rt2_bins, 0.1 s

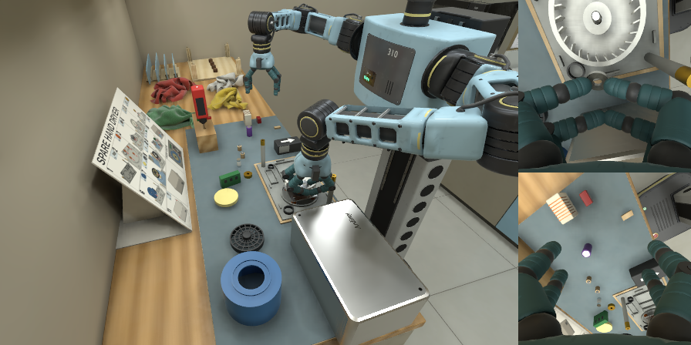R 374 -306 1044, 0 0 -100, -86 51 0, 90, tips 18 -53 131, 19 53 131, -19 53 131, -19 -53 131. L 400 176 953, -3 -12 -99, -97 26 -1, 10, tips 19 7 109, 19 -19 109, -19 -6 107, -19 6 107. Base. Camera 655 659 1440, -20 -76 -62, -96 28 -3

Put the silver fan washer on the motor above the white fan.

0 128 128 128 128 128 128 48 128 128 128 128 128 128 128 128 128 128 128 128 126 123 129 133 127 131 255 128 128 128 128 128 128 128 128 129 128 128 129 128 128 128
